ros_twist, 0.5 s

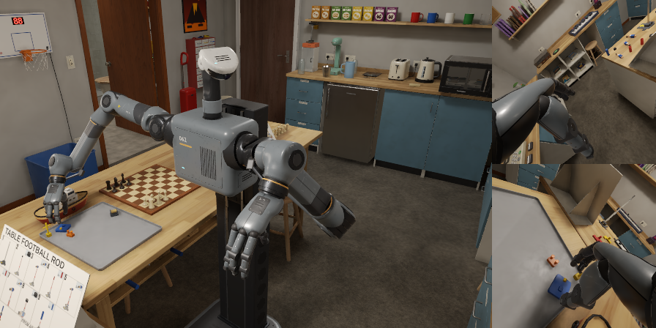R 372 -587 73, 0 -1 -100, 81 58 -1, 59, tips 17 9 124, 27 84 125, 6 85 124, -13 40 66. L 418 440 404, 0 0 -100, -100 0 0, 96, tips 17 13 122, 29 -106 123, 6 -107 125, -18 -107 121. Base. Camera 938 838 914, -72 -56 -42, -62 79 0

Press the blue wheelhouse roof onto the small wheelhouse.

right_twist: {linear: {x: 0.005, y: -0.005, z: -0.030}, angular: {x: 0.00, y: 0.00, z: -0.02}}
right_gripper: {position: 0.059}
right_thumb: {thumb_x: 0.000, thumb_y: 0.000, thumb_z: 0.000}
right_index: {index_x: 0.000, index_y: 0.000, index_z: 0.000}
right_middle: {middle_x: 0.000, middle_y: 0.000, middle_z: 0.000}
right_ring: {ring_x: 0.000, ring_y: 0.000, ring_z: 0.000}
left_twist: {linear: {x: 0.000, y: 0.000, z: 0.000}, angular: {x: 0.00, y: 0.00, z: 0.00}}
left_gripper: {position: 0.096}
left_thumb: {thumb_x: 0.000, thumb_y: 0.000, thumb_z: 0.000}
left_index: {index_x: 0.000, index_y: 0.000, index_z: 0.000}
left_middle: {middle_x: 0.000, middle_y: 0.000, middle_z: 0.000}
left_ring: {ring_x: 0.000, ring_y: 0.000, ring_z: 0.000}
cmd_vel: {linear: {x: 0.000, y: 0.000}, angular: {z: 0.000}}
